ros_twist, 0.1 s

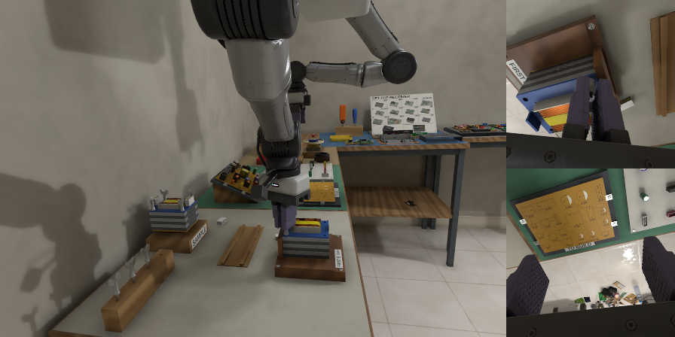R 143 -260 253, 0 0 -100, 1 -100 0, 94. L 80 273 107, 0 0 -100, 92 -40 0, 7. Base. Camera -59 857 379, 32 -92 -25, -95 -31 -7

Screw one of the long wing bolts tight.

right_twist: {linear: {x: 0.000, y: 0.000, z: 0.000}, angular: {x: 0.00, y: 0.00, z: 0.00}}
right_gripper: {position: 0.094}
left_twist: {linear: {x: 0.000, y: -0.001, z: 0.000}, angular: {x: 0.07, y: -0.03, z: -0.02}}
left_gripper: {position: 0.036}
cmd_vel: {linear: {x: 0.000, y: 0.000}, angular: {z: 0.00}}
